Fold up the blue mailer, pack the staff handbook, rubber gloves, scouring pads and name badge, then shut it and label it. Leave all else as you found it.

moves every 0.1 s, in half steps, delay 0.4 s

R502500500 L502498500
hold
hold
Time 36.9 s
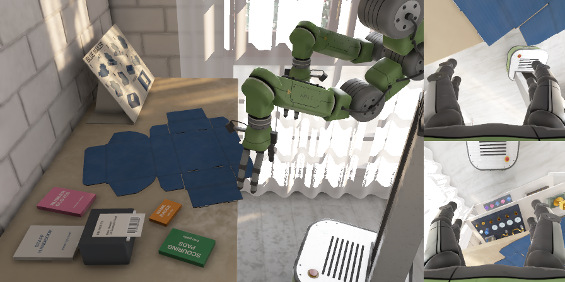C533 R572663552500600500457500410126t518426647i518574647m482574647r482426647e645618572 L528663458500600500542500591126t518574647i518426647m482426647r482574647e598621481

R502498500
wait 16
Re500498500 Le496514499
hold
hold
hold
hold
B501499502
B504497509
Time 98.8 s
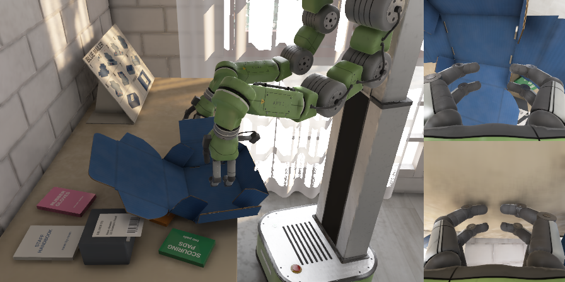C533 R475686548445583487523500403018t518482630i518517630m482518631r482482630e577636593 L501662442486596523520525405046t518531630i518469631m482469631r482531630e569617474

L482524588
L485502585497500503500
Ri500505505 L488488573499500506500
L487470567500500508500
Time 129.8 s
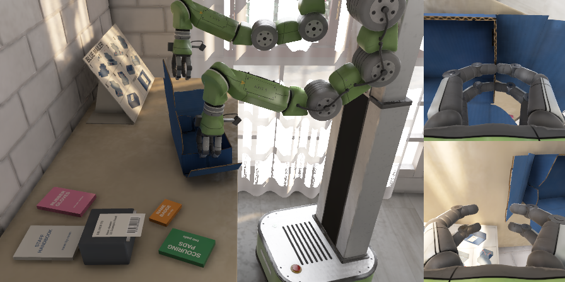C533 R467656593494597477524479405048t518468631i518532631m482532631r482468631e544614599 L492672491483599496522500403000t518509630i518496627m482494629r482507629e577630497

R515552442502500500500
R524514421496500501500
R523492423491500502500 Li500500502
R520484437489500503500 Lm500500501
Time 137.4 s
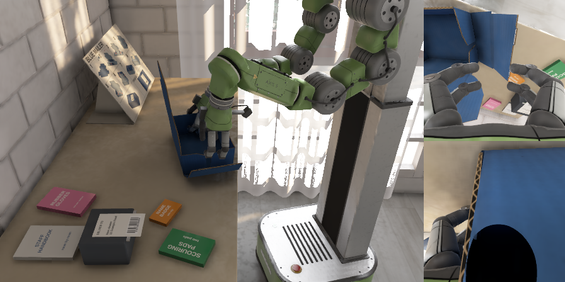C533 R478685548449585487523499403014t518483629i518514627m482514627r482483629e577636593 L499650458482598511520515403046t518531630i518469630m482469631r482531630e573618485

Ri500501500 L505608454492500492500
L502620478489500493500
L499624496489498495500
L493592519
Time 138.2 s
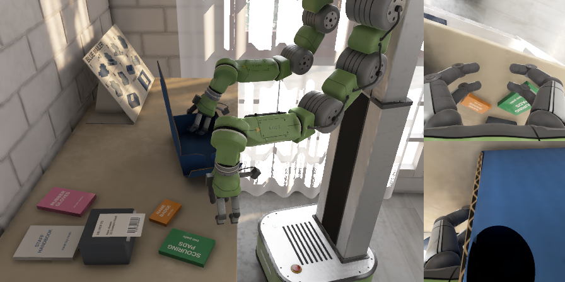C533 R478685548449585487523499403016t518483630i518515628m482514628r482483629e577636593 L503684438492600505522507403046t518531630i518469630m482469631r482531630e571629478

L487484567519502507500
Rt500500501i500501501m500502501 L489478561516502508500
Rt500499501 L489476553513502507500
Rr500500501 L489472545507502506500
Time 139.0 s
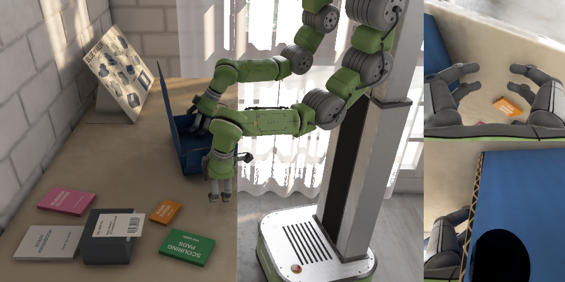C533 R477685547449585487523499403017t518482630i518516629m482516629r482483630e576636593 L498678464484597521519524405046t518531630i518469630m482469631r482531630e575629485

hold
hold
hold
hold
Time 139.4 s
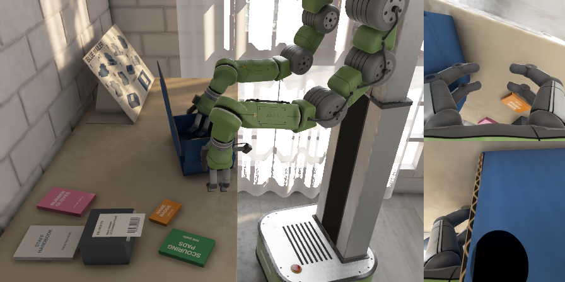C533 R477685547449585487523499403019t518482630i518518630m482518631r482482630e576636593 L497676466483596521519524405046t518531630i518469630m482469631r482531630e576629486

L496502501
L494502500
hold
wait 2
L495486519499500506500
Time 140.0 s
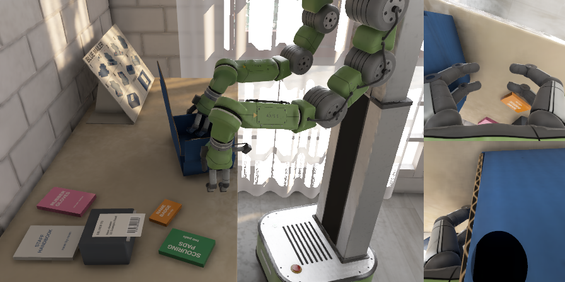C533 R477685547449585487523499403019t518482631i518518630m482518631r482482630e576636593 L497676466483596521519524405046t518531630i518469630m482469631r482531630e575629486

L491470537497500512500
L489462545
L488464548
L487468552500500500500
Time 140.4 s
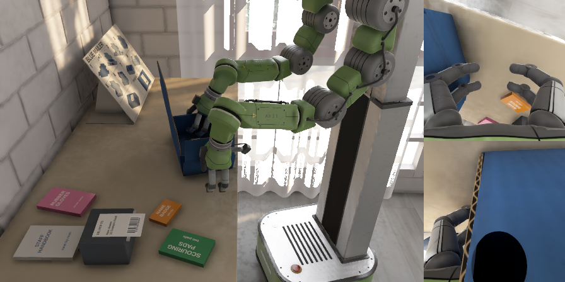C533 R477685547449585487523499403019t518482631i518518630m482518631r482482630e576636593 L496675467482596521519524405046t518531630i518469630m482469631r482531630e576629486

L486476554
L486488556503502505500
L485500558506502508500e511514513
Re518504511 L489510553504502509500i500498501e515524514
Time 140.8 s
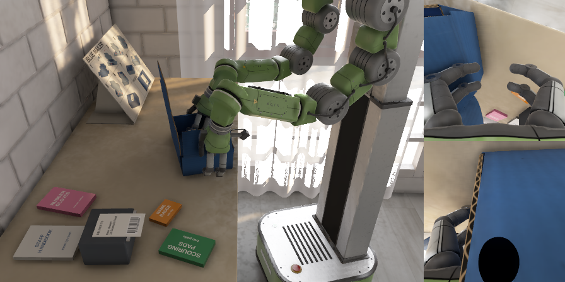C533 R477685547449585488523499403019t518482631i518518630m482518631r482482630e576636593 L494667477478596520518524404045t518531630i518470630m482469631r482531630e577627490

L489518545499500510500i500497501e519524513
L490522539499500514500i500494503e529518516
L494526533496500516500i500493504e537520516
Re518502509 L497532522489498518500i500493504e544526515
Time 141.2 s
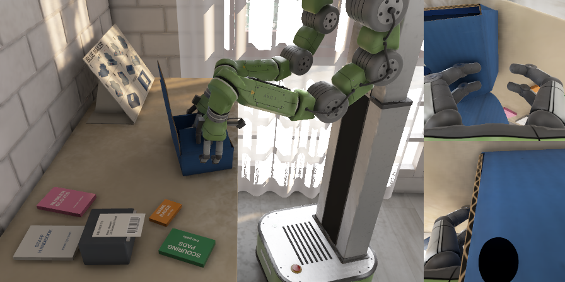C533 R477685547449585487523499403019t518482631i518518630m482518631r482482630e576636593 L492666488474594522515527405042t518531630i518473628m482469631r482531630e579630493

L498534510485496519500i500494503
L498522501488496514500
L498512500
L498504500i500501500
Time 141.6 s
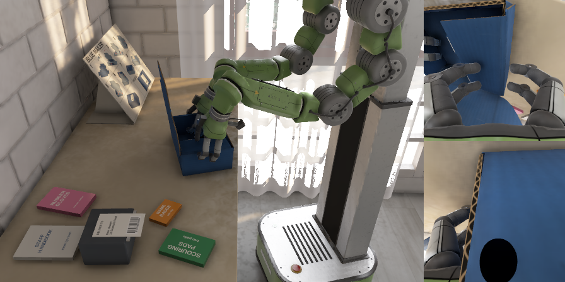C533 R477685547449585487523499403019t518482631i518518630m482518631r482482630e576635593 L490670495464591518513525404047t518531630i518468631m482469631r482531630e585634496

Li500502500
L498506500498500501500t500496500i500501501m500503500r500497500
L500522500487494509500t500493500i500502500m500505500r500495500
L500538500475490516500t500496500m500505500
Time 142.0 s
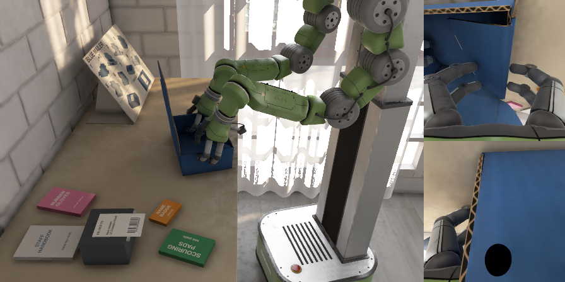C533 R477685547449585488523500403019t518482631i518518630m482518631r482482630e576635593 L490673495458590513513521403050t518531630i518465632m482469631r482531630e589636497

L501544502473488518500t500500501m500505500r500500501
L500540502475488516500t500501500m500505500r500501500
L500532500481490512500m500505500
L499522498486494507500m500505500
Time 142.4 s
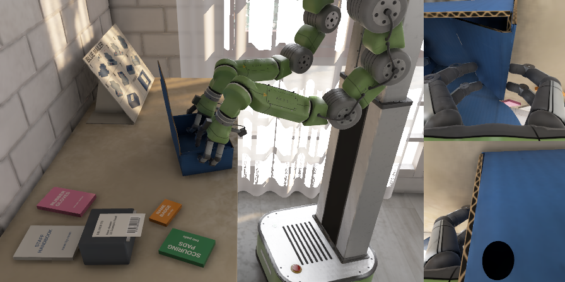C533 R477685547449585487523500403019t518482631i518518630m482518631r482482630e576635593 L490676494453588504516513402046t518527630i518465632m482473631r482528630e594638498

L499512496m500505500
L500508494t500494498i500512497m500509496r500490497
L500504492t500487495i500522492m500518490r500480491
L500500492t500483492i500528486m500524484r500474486
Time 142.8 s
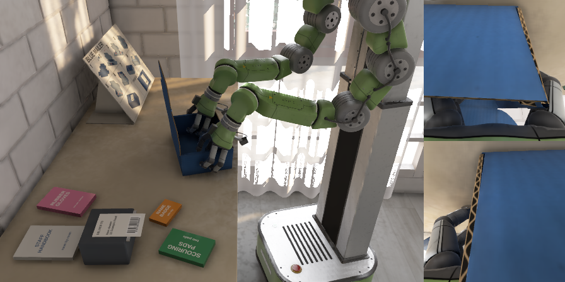C533 R477685548449585488523500403019t518482631i518518630m482518631r482482630e576635593 L490682494446583489522501402046t518528631i518466632m482478631r482529631e600640499

L500496494t500489495i500517492m500517490r500482490
L499496496i500512495m500514493r500483491
L501496496t500493497i500506498m500512494r500484492
L499494496i500505499
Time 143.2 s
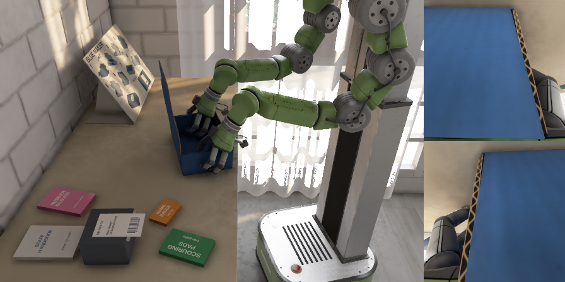C533 R477685548449585488523500403019t518482631i518518630m482518631r482482630e576635593 L490683492446583488522500402023t518520628i518481627m482487626r482520628e600640499

L500496494
L500496494i500505498m500512493r500486491
Lt500496497m500513493
hold
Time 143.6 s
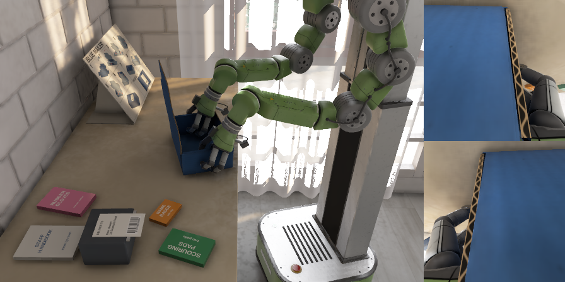C533 R477685548449585487523499403019t518482631i518518630m482518631r482482630e576635593 L491682491446583488522500403013t518516627i518487626m482490626r482516627e600640499

hold
L497500497500500502500
hold
L499498498t500498499
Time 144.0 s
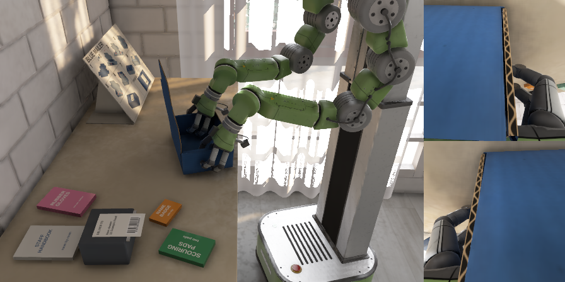C533 R477685548449585487523499403019t518482631i518518630m482518631r482482630e576635593 L491682491446583488522500402009t518514626i518489626m482491626r482514627e601640499

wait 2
L497494497
L497492495
L497492495m500511494
hold
Lt500487497i500512494m500522490r500479489
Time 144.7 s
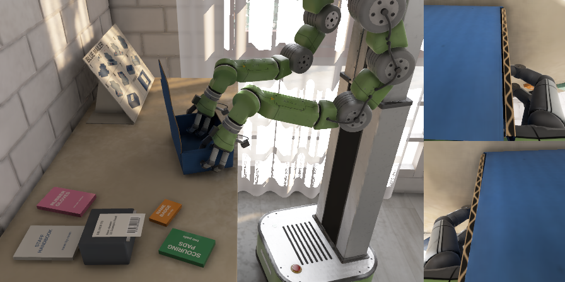C533 R477685548449585487523499403019t518482631i518518630m482518631r482482630e576635593 L491682491446583487522500403008t518514626i518490626m482491626r482514627e601640499

hold
L499500498m500523488r500479487
L496504499t500489493i500514490m500525484r500479484
L496510501
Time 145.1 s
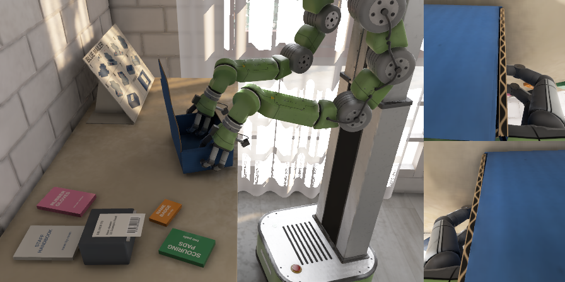C533 R477685548449585487523499403019t518482631i518518630m482518631r482482630e576635593 L491681491446583487522500402006t518513625i518490625m482491626r482513626e601640499

hold
L498504500
hold
hold
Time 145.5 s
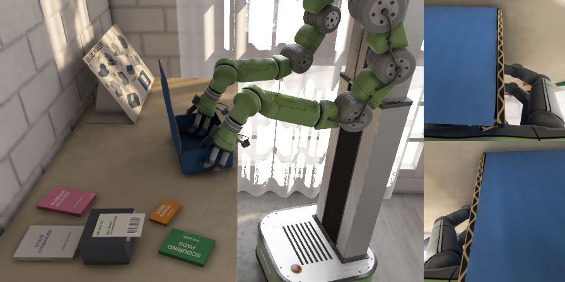C533 R477685548449585487523499403019t518482631i518518630m482518631r482482630e576635593 L491682490445583487522500402005t518511629i518490627m482490629r482511629e601640499

R502520507t500497500i500503500m500503500r500497500 L498510501t500491495i500511493m500519489r500483488
R502510507t500491500i500508500m500508500r500491500 L498520501t500497498i500504498m500507497r500494496
R500502506t500490501i500510500m500510500r500490500 L500526502t500501500i500499500m500500501r500501500
R501486504i500507500 L500536500t500501500m500499500
R501446504500500502500t500497500m500504500 L502536500t500502501i500497501m500498501r500502501
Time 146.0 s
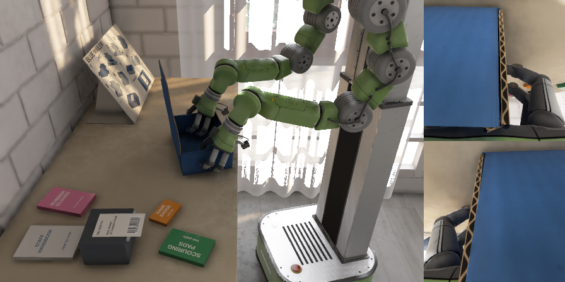C533 R477685548449585487523499403020t518482631i518518630m482518631r482482630e576635593 L491682490445583488522500402005t518511629i518490627m482491629r482511629e601640499

R500406502501500494500 L502538500t500502500m500497500r500502500
R502404500502500490500 Lt500504500i500496500m500496500r500504500
R502426499502500490500 Lt500504500i500498500r500504500
R502448500502500490500 Lm500497500r500502500
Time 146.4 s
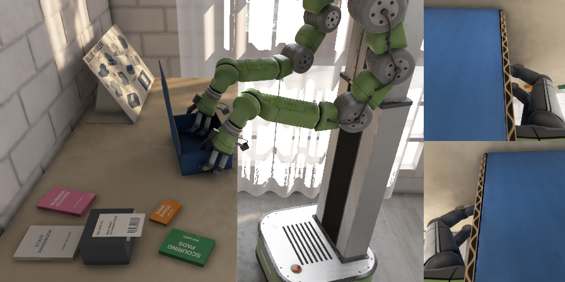C533 R478682548447584488523500403039t518472632i518527630m482527631r482473630e577634593 L490684490446583488522500402008t518513628i518489627m482490630r482513629e600640499

R500464500 Lt500501501i500498502m500496501r500501501
R498482500 Li500497502
Lt500500501i500497502
R496500499500500498500
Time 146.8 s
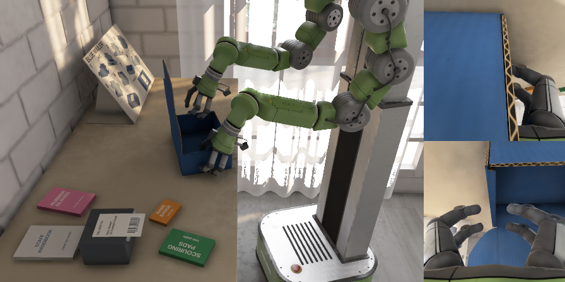C533 R479664549452587488523500403040t518472631i518528630m482528631r482472630e574629591 L491685491448584488522500402015t518517629i518486628m482486630r482517629e599640499

hold
Li500499501
hold
hold
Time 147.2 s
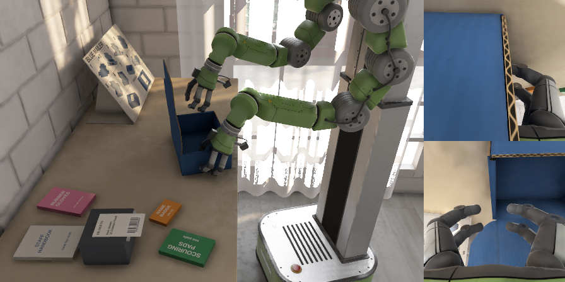C533 R480660549454588489523500403040t518472631i518528630m482528631r482472630e573628591 L491685491448585488522500402018t518518630i518483630m482483631r482518630e599640499

R495504497
R492506498
R492504498
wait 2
R502494532503500488500 L500522498t500501500i500499500m500499500r500501500
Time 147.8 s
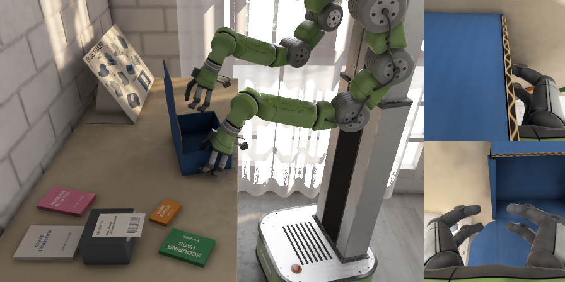C533 R479661549454588489523500403040t518472631i518528630m482528631r482472630e572628591 L491685491448585488522500402019t518518630i518482631m482482631r482518630e599640499

R507488564505500479500 L500512498t500507500i500493500m500493500r500507500
R508484576506500477500 L500504498t500510502i500490500m500490500r500510500
R508484568505500479500 L500488500t500508501
R506490541503500486500 L502446500500500500500r500505500
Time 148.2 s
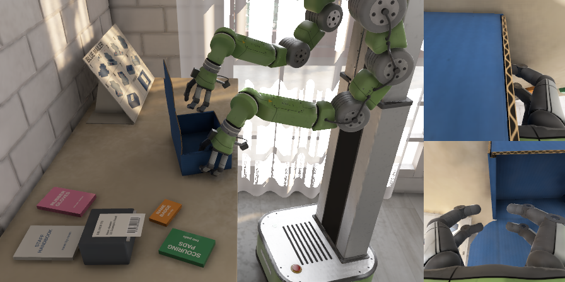C533 R480660552457589490523500403040t518472631i518528630m482528631r482472630e572627591 L491685491448585488522500402020t518518630i518482631m482482631r482518630e599640499

R504494516 L504402501501500494500
L510388501503500488500
L518398494504500484500
L532430465503500478500
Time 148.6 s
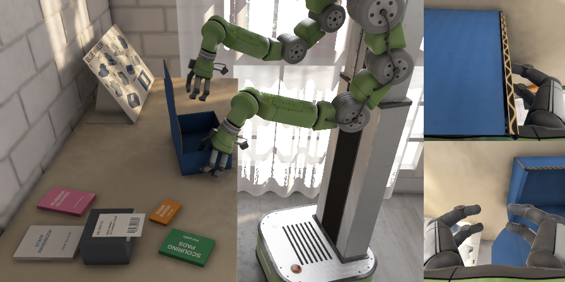C533 R481658564469595492523499403040t518472631i518528630m482528631r482472630e570624592 L490680491448585488522500402039t518527631i518473631m482473631r482527630e599639499

L545460437504500474500
L543478437504500474500
L535486451505500481500
L519492472
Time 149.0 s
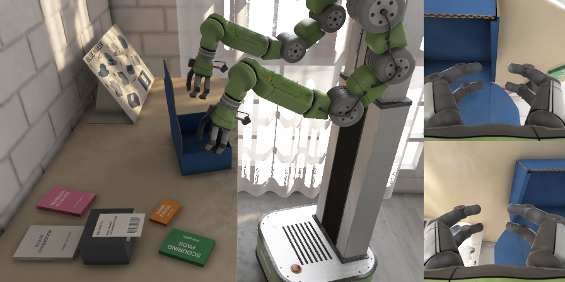C533 R481657565470595493523500403040t518472631i518528630m482528631r482472630e570623592 L494661488457590490522500403040t518528631i518472631m482472631r482528630e592633498

R502500500
L502498500499500498500
hold
hold
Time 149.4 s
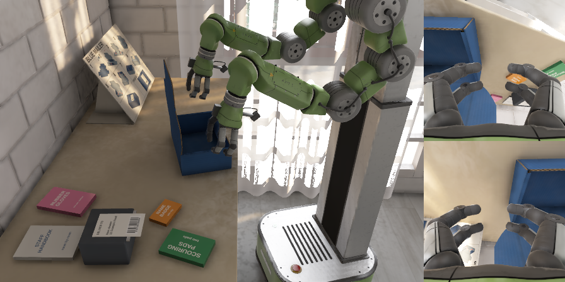C533 R481657565470595493523500403040t518472631i518528630m482528631r482472630e570623592 L501658478469595494522501402040t518528631i518472631m482472631r482528630e590630496

hold
hold
R504498501 L504500501
R507498504 L506500500
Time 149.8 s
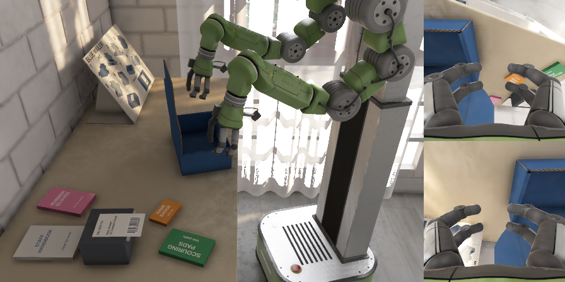C533 R481658565470595493523500403040t518472631i518528630m482528631r482472630e570623592 L501657478470595493522500402040t518528631i518472631m482472631r482528630e589629496

hold
L504498501
hold
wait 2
Rt500497503i500504504m500504503r500496504
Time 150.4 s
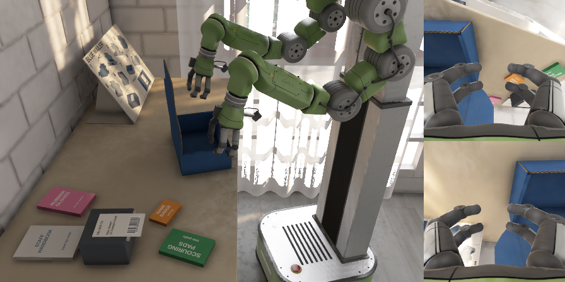C533 R482657565470595493523500403040t518472631i518528630m482528631r482472630e570623592 L502657478470595493522500402040t518528631i518472631m482472631r482528630e590629496

Rt500490510i500516513m500516513r500484513
Rt500468516i500533516m500533516r500468516
Rt500465512i500535511m500534511r500466511
Rt500470504i500528503m500528503r500472503
Rt500484499i500515500r500485500
R502498500
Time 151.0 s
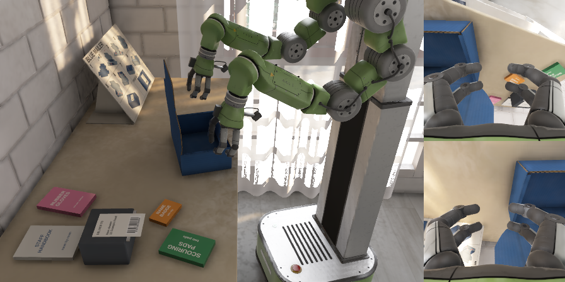C533 R482657565470595493523500403071t518458643i518545643m482546644r482455643e570623592 L502657478470595493522500402040t518528631i518472631m482472631r482528630e590629496

Rm500502500r500498500
hold
Lt500504503i500496504m500496504r500504504
Lt500513511i500484513m500484513r500516513
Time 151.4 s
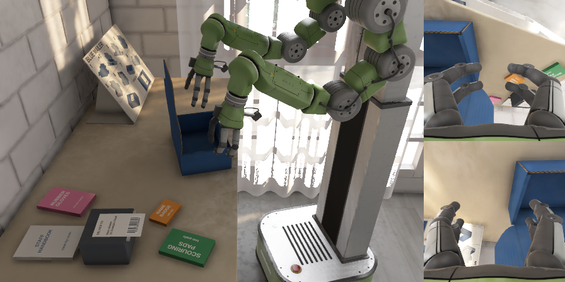C533 R482657565470595493523500403126t518427647i518574647m482573647r482426647e570623592 L502657478470595493522500402040t518528631i518472631m482472631r482528630e590629496

Lt500529516i500467516m500467516r500533516
Lt500538511i500465511m500465511r500535511
Li500472503m500472503r500528503
Lt500516499i500485499m500485499
Lr500506499
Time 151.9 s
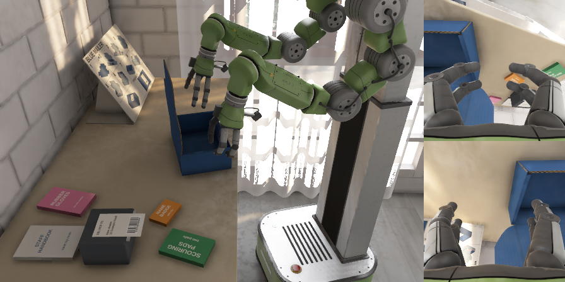C533 R482657565470595493523500403126t518426646i518574647m482574647r482426647e570623592 L502657478470595493522500402060t518537639i518461640m482461640r482539640e590629496

Lr500502500
Rt501503500i500498500m500498500r500502500 Li500501500m500501500r500499500
R499492514t501508500i500493500m500492500r500507500 L502492500i500500501m500500501r500499500
R494484533t500512500i500489500m500488500r500512500 L502484500i500500501m500499500r500499500
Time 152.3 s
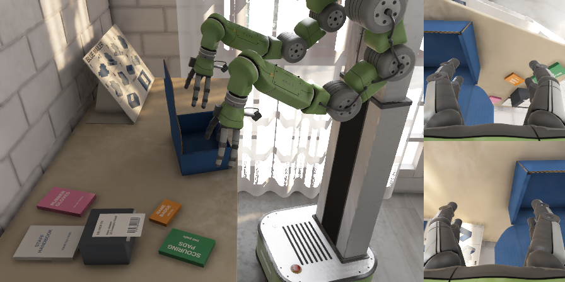C533 R482657565470595493523500403126t518426646i518574647m482574647r482426647e570623592 L502657478470595493522500402126t519573647i518427647m482427647r482573646e590629496

R492480541t500511500i500490500m500489500r500511500 L502480500i500499500m500499500r500501500
R492482539t500508500i500490499m500489499r500511499 L502482500i500501500
R496488526t500505500i500490500m500489500r500511500 L502488500m500501500
R499494512t500504500i500490500m500489500r500511500
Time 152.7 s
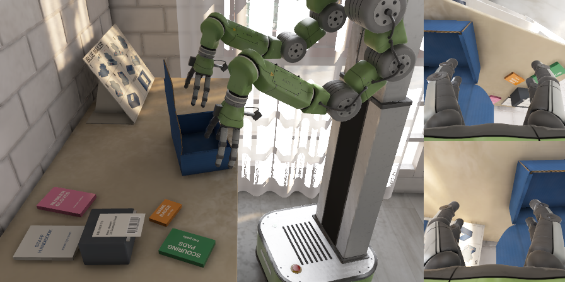C533 R481656568470595493523500403116t519434647i518567647m482566647r482434647e570623592 L502656478470595493522500402126t519574646i518426647m482426647r482573647e589629496

R501498502t500505500i500489500m500488500r500512500
Rt500507500i500489500m500489500r500512500
Rt500508500i500489500m500488500r500512500
Rt500509500i500489500m500488500r500512500 B499501498
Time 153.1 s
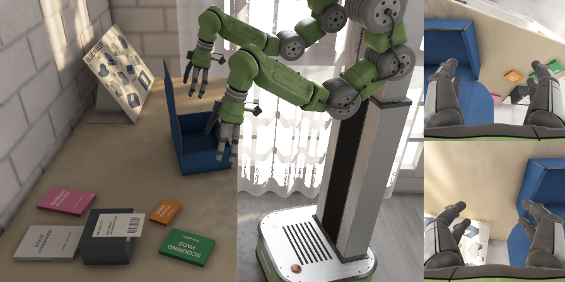C533 R480653574470595492523500403092t519444647i518552647m482551647r482449647e569622593 L502654478470595493522500402126t519574646i518427647m482427647r482574647e589628496

Rt500509500i500489500m500488500r500512500 B498504494
Rt500509500i500488500m500488500r500512500 B496510487
Rt500509500i500488500m500495500r500505500 B494515479
Rt500512500i500494500m500494500r500505500 B491520472
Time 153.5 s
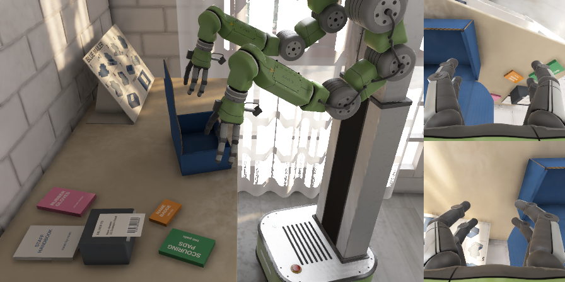C533 R480653574470595493523500403071t519453647i518541647m482538647r482462647e569622593 L502654478470595493522500402126t519574646i518427647m482427647r482574647e589628496

Rt500512500i500495500r500504500 B489525465
Rt500503500i500494499m500494499r500506499 B487530458
Rt500511497i500480494m500481494r500519494 B486535452
Rt500502500i500498500m500498500r500501500 B484539446
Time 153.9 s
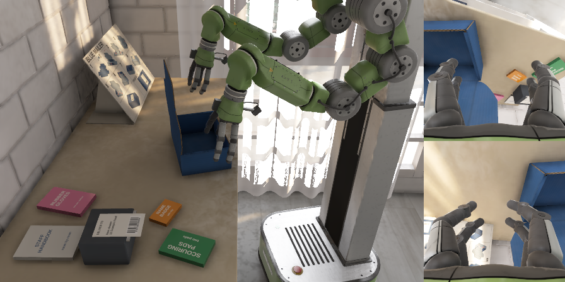C533 R485654577469595494517500401046t518465647i518528647m482528647r482472647e575622590 L502654479470595495516500401126t519574646i518427647m482427647r482574647e589628492

Rt500510497i500491497m500491497r500509497 B483543440
Rt500499501i500510502m500509502r500491502 B482546435
Rm500508502r500493502 B481550431
B479553427
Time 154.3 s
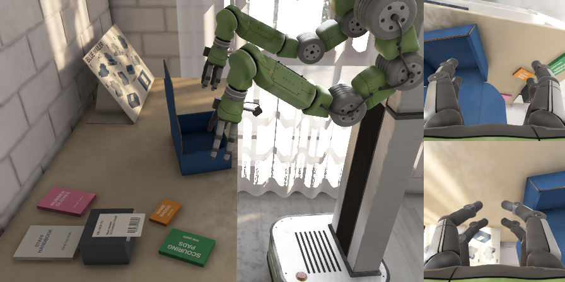C533 R498653581469595498503499400023t518476645i518515644m482516644r482484644e590622582 L502653482469595499503500400126t519574646i518427647m482427647r482574647e590628483

B478556423
B478558419
B478561417
B477562415
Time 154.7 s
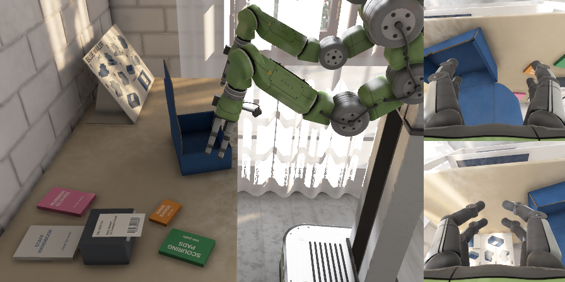C533 R518654584469595505483499401032t518476646i518524646m482524646r482476646e608622566 L502654486470595505483500402126t519574646i518427647m482427647r482574647e588628469

B477563414
B477562413
B477563413
B476563414
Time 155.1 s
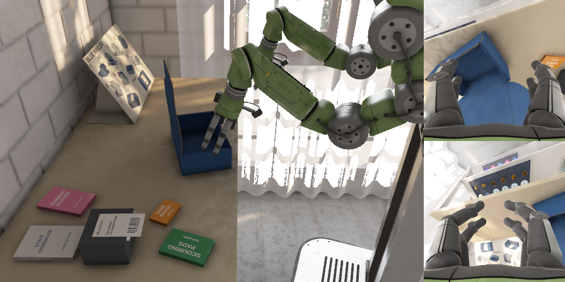C533 R546653581472595513457500410033t518475646i518525646m482525647r482476647e625622543 L503653492472595513456500410126t519574646i518427647m482427647r482574647e583628454

B477561416
B477560417
B478559419
B479556422
